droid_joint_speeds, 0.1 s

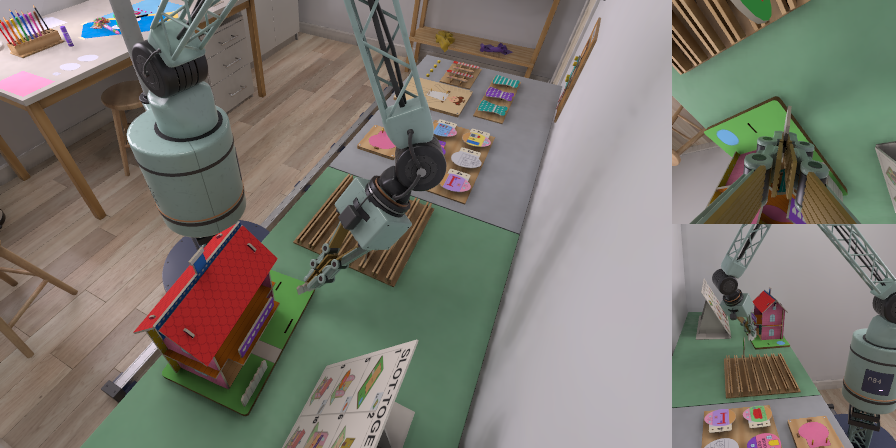R joints 70 43 108 -35 55 -41, 95 -649 92, -55 15 -82, -8 -99 -12, 3. Torso joints 72. Base. Camera -133 -1080 790, 37 57 -73, 85 -52 2

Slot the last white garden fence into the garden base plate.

[0.03, -0.11, 0.57, -1.38, -0.57, 0.22, 1.00, 0.000, 0.000, 0.000, 0.00]
